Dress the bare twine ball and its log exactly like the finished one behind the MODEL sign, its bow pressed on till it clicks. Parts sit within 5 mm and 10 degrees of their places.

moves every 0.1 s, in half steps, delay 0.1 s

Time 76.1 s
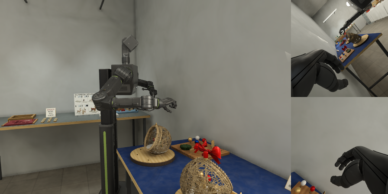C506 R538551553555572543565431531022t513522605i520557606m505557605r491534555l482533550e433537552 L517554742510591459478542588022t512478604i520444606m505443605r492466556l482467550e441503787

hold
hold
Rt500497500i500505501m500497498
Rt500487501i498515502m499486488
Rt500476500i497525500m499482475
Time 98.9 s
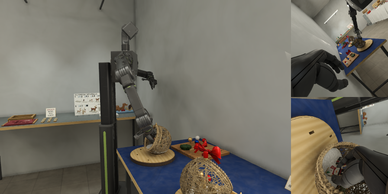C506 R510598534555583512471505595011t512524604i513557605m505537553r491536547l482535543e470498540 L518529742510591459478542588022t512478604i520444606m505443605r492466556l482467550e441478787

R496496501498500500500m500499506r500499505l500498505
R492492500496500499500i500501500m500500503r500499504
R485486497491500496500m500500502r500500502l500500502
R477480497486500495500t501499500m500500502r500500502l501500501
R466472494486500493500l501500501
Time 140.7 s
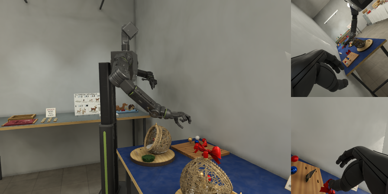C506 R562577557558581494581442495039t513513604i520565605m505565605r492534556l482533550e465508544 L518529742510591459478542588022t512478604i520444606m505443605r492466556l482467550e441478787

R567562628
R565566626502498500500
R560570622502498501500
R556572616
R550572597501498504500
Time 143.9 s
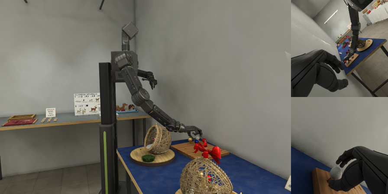C506 R588608594557582498582443496039t513513604i520565605m505565605r492534556l482533550e491535579 L518529742510591459478542588022t512478604i520444606m505443605r492466556l482467550e441478787

hold
hold
hold
Rt500503500i500498500m500497500
Rt500505500i500495500m500495500
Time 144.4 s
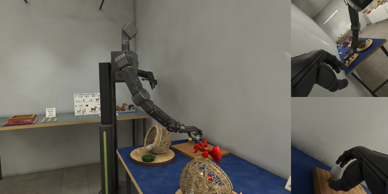C506 R588608594557582497582443496039t513513604i520565605m505565605r492534556l482533550e491535579 L518529742510591459478542588022t512478604i520444606m505443605r492466556l482467550e441478787

R498498499t500505500
Rt500505500i500495500m500495500
Rt500504500i500495500m500495500
Rt500504500i500495500m500495500
Rt500501500i500495500m500495500
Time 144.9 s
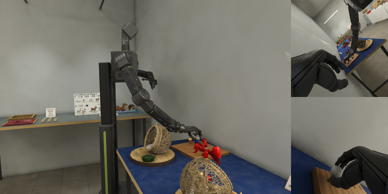C506 R588608594557582497582443496026t513519605i520558605m505558605r492534556l482533550e491535579 L518529742510591459478542588022t512478604i520444606m505443605r492466556l482467550e441478787

Rt500503499i500499499m500499499
Rt500508498i499498499m500497498r500500498l500500498
Rt501514497i499496499m500496498
Rt501514497i499494499m500494498r500500497l501500498
R498496499l501500498
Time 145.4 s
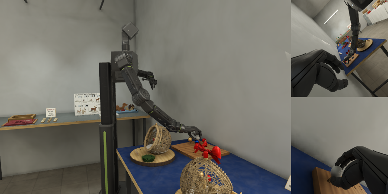C506 R588608594557582497582443496023t513521604i520557605m505557605r492534554l482533549e491535579 L518529742510591459478542588022t512478604i520444606m505443605r492466556l482467550e441478787

R498494499i499493498m500493498r500500498
R498488499r500500498l500500498
R498482499r500500498l500500498
R498474499
R498470499r500500498l500500498e490490476
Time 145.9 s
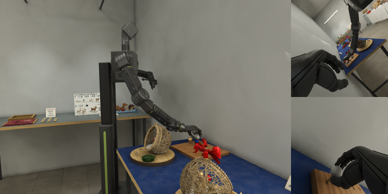C506 R588606593557582497582443496023t513521604i520556605m505556605r492534551l482533546e490535577 L518529742510591459478542588022t512478604i520444606m505443605r492466556l482467550e441478787

R498470500
R498474499500498498500
R498482500r499501498l500501499
hold
hold
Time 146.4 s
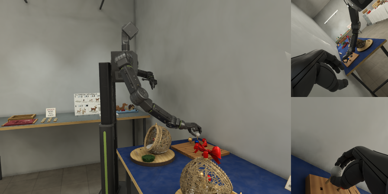C506 R588601594557582498582443497023t513521604i520556605m505556605r492534548l482534544e488533574 L518529742510591459478542588022t512478604i520444606m505443605r492466556l482467550e441478787

hold
R498498499
Rr500501499l500501499
R497498497
R494490493502502500500
R490480484
R482462465506506499500
R470448441510510498500
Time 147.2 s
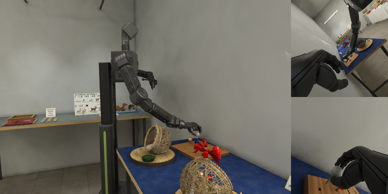C506 R587600592557582498582443496023t513521604i520556605m505556605r491535547l482535543e486532571 L518529742510591459478542588022t512478604i520444606m505443605r492466556l482467550e441478787

R455434416513516495500
R443426398515518492500
R434424386515522492500
R429424381517524492500
R424426380514524490500
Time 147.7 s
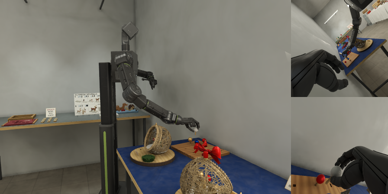C506 R578587575560580498579441482023t513521604i520556605m505556605r491535547l482535543e473523556 L518529742510591459478542588022t512478604i520444606m505443605r492466556l482467550e441478787

R421430381514526490500
R416434380512526489500
R414438381510528489500
R410444381508528490500
R406452382506528490500
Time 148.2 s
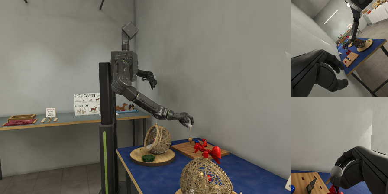C506 R562574552564577494570439463023t513521604i520556605m505556605r491535547l482535543e460508544 L518529742510591459478542588022t512478604i520444606m505443605r492466556l482467550e441478787

R399462384504528493500
R393470388501528494500
R388484393499528496500
R383498398496528499500
R379516407495528503500
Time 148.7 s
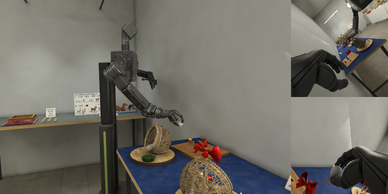C506 R542567529565574484559437450023t513521604i520556605m505556605r491535547l482535543e454491538 L518529742510591459478542588022t512478604i520444606m505443605r492466556l482467550e441478787

R376534418492526508500
R373554433489524513500
R374570446487522515500
R380586463486520520500
R390596477487518524500e482558519
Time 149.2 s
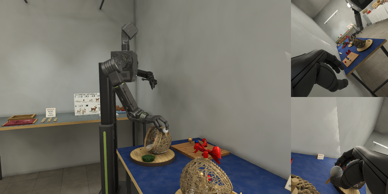C506 R521574516558576471555437445023t513521604i520556605m505556605r491535547l482535543e452489537 L518529742510591459478542588022t512478604i520444606m505443605r492466556l482467550e441478787

R407598491489514523500
R430590500492510520500
R454570505495506514500
R475548506498504509500
R489528505
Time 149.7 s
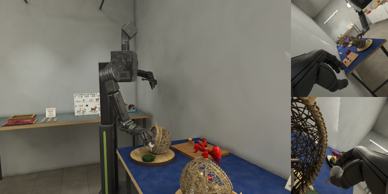C506 R503593513544581461558441444023t513521604i520556605m505556605r491535547l482535543e448502542 L518529742510591459478542588022t512478604i520444606m505443605r492466556l482467550e441478787

hold
hold
R498500500
hold
hold
hold
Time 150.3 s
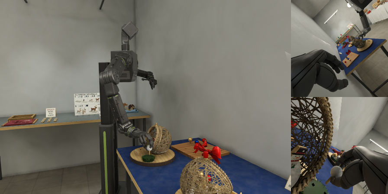C506 R502595513543581460559442444023t513521604i520556605m505556605r491535547l482535543e448503543 L518529742510591459478542588022t512478604i520444606m505443605r492466556l482467550e441478787

hold
R500500502
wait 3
R505502505
R509506512
R515512519
R516516525
R515516521498500500500
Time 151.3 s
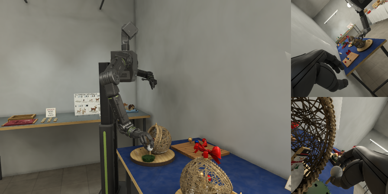C506 R503597515543581460559442444023t513521604i520556605m505556605r491535547l482535543e448505544 L518529742510591459478542588022t512478604i520444606m505443605r492466556l482467550e441478787

R512512516
hold
R503504505
hold
hold
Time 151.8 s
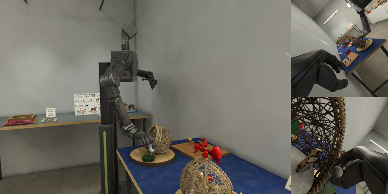C506 R505599518542581460559441444023t513521604i520556605m505556605r491535547l482535543e448507545 L518529742510591459478542588022t512478604i520444606m505443605r492466556l482467550e441478787

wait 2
R500502500
R500504500
R500506500
R500508500
R500510500
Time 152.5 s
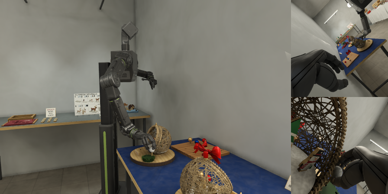C506 R505600518542581460559442444023t513521604i520556605m505556605r491535547l482535543e448508545 L518529742510591459478542588022t512478604i520444606m505443605r492466556l482467550e441478787

R500512500
R500512500
R498514500
R498514500
R499512502
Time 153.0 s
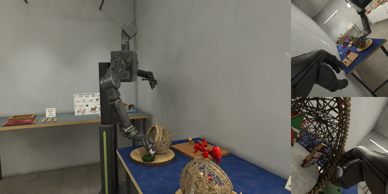C506 R505602518542581460559441444023t513521604i520556605m505556605r491535547l482535543e448511547 L518529742510591459478542588022t512478604i520444606m505443605r492466556l482467550e441478787

hold
hold
hold
R500500500
hold
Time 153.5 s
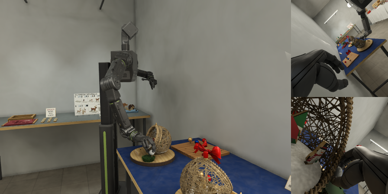C506 R505603518542581460559441444023t513521604i520556605m505556605r491535547l482535543e448512547 L518529742510591459478542588022t512478604i520444606m505443605r492466556l482467550e441478787

Rt500511497i500495499m500495498r500501500
Rt500505499i500498499m500498499
Rt500499500i500501500m500501500r500499500
Rt500499500m500501500r500499500
Rt500498500i500502500m500502500
Rt500498500i500502500m500502500
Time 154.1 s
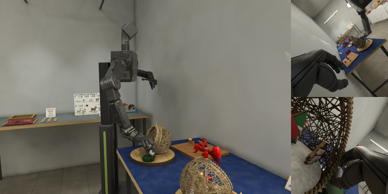C506 R505603518542581460559442444027t513519604i520558605m505558605r492535547l482535543e448512547 L518529742510591459478542588022t512478604i520444606m505443605r492466556l482467550e441478787

Rt500496500i500505500m500505500
Rr500499503l500499501
Rl500498504
Rr500499506l500499503
Rl500500504
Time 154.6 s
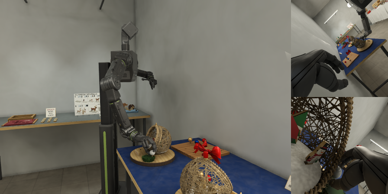C506 R505603518542581460559442444035t512515604i520563605m505563605r492534551l481534546e448512547 L518529742510591459478542588022t512478604i520444606m505443605r492466556l482467550e441478787

R499496502l501499503
R495488505502502501500r500500502l501499503
R486474511r500500502l501499502
R479460517
R478458520500500502500l500500501
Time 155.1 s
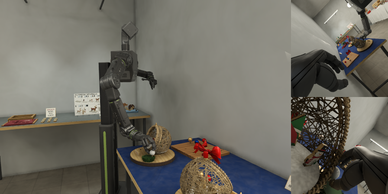C506 R504600519542582460559442443035t513515604i520563605m505563605r492534555l482533549e447508545 L518529742510591459478542588022t512478604i520444606m505443605r492466556l482467550e441478787

R480460519
R487472513
hold
R497494503502500500500
hold
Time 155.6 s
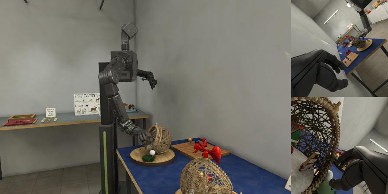C506 R501595522541582460559443443035t513515604i520563605m505563605r492534555l482533550e447502543 L518529742510591459478542588022t512478604i520444606m505443605r492466556l482467550e441478787

hold
hold
R506488492498498500500t500498500i500503500m500502500
R515474484
R532450470496494501500i500502500m500502500
R549432462496492501500
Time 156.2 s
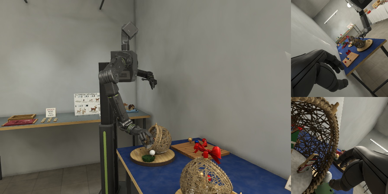C506 R502593520541582460560443444039t512514604i520565605m505565605r492534555l482533550e448499541 L518529742510591459478542588022t512478604i520444606m505443605r492466556l482467550e441478787

R570414457493488504500
R590406462491484504500
R607408475489478505500
R619416492487474507500
R627434517484470510500
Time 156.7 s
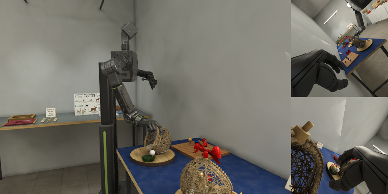C506 R518577513543581460566442453040t512513604i520566605m505566605r492534555l482533550e453487537 L518529742510591459478542588022t512478604i520444606m505443605r492466556l482467550e441478787

R630450537482466510500
R629472560482462512500
R625490575480458513500
R620506591481456515500
R614520600481456515500
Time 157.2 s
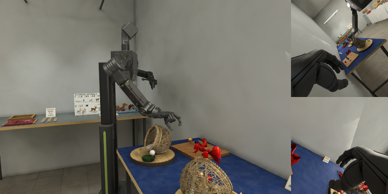C506 R543569522545580461580444477040t512513604i520566605m505566605r492534555l482533550e456492538 L518529742510591459478542588022t512478604i520444606m505443605r492466556l482467550e441478787

R608530608481456515500
R601540614481456515500
R596546617483458514500
R592550618483458514500
R588556621483460516500
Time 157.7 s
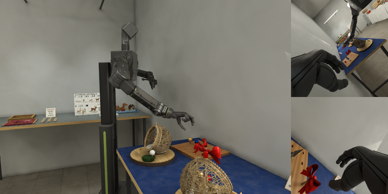C506 R563576543547580464587452508040t512513604i520566605m505566605r492534555l482533550e465508544 L518529742510591459478542588022t512478604i520444606m505443605r492466556l482467550e441478787

R584558622483460516500
R580560623483460514500
R576562622485462514500
R573564618487466513500
R567564611486470511500
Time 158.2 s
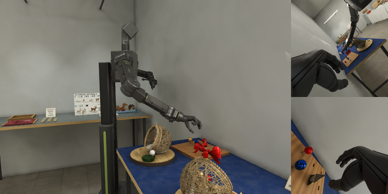C506 R578587564548581467586462533040t512513604i520566605m505566605r492534555l482533550e478518553 L518529742510591459478542588022t512478604i520444606m505443605r492466556l482467550e441478787

R558564591490474511500
R551558568492480508500
R538548540
R525536519
R512522505
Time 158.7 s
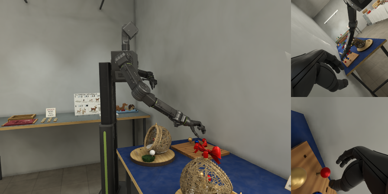C506 R591600581548582469582471550040t512513604i520566605m505566605r492534555l482533550e493527569 L518529742510591459478542588022t512478604i520444606m505443605r492466556l482467550e441478787

R502512500
hold
hold
hold
hold
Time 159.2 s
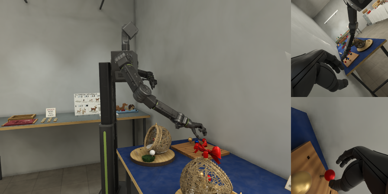C506 R592602582548582469582471550040t512513604i520566605m505566605r492534555l482533550e493528571 L518529742510591459478542588022t512478604i520444606m505443605r492466556l482467550e441478787

R506504499500498498500
R510510498
R515516494498498499500
R511524487
R507532486
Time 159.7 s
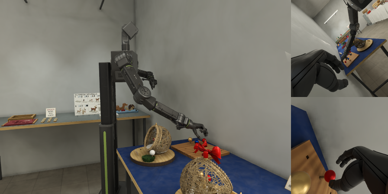C506 R595603581549581469581471552040t512513604i520566605m505566605r492534555l482533550e493533580 L518529742510591459478542588022t512478604i520444606m505443605r492466556l482467550e441478787

R498534490500500502500
R493528497
R496516499
hold
hold
